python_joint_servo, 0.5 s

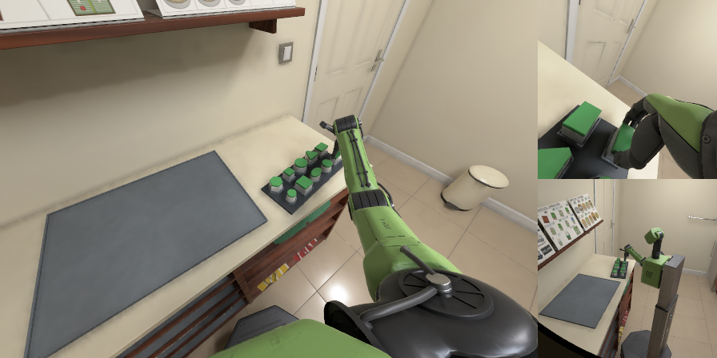R joints 43 32 63 -81 49, 625 -514 68, 8 4 -100, 44 -90 0, 48, tips 16 14 124, 24 76 125, 7 77 125, -10 43 56. Torso joints 689. Base. Head -18 48. Camera 125 -25 592, 64 -21 -74, -31 -95 0
arm.servo_j([0.752, 0.566, 1.104, -1.419, 0.848])
arm.gripper.move(0.048)
arm.move_thumb(0.016, 0.014, 0.124)
arm.move_index(0.024, 0.076, 0.125)
arm.move_middle(0.007, 0.077, 0.125)
arm.move_ring(-0.010, 0.043, 0.056)
torso.move(0.689)
base.move(0.000, 0.000, 0.000)
head.move(-0.314, 0.839)

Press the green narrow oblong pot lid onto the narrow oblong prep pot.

arm.servo_j([0.741, 0.554, 1.057, -1.357, 0.858])
arm.gripper.move(0.033)
arm.move_thumb(0.019, 0.048, 0.115)
arm.move_index(0.023, 0.059, 0.121)
arm.move_middle(0.006, 0.060, 0.120)
base.move(0.000, 0.000, -0.001)
head.move(-0.312, 0.840)
